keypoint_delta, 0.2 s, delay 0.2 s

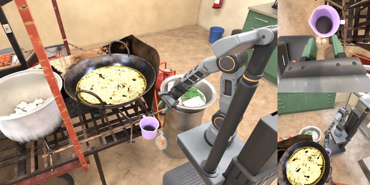R 135 819 817, -54 82 -17, -52 -17 84, 41. Camera 1064, -1 64 76, 100 1 0

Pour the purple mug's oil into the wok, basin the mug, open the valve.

R502549501439474536515502555
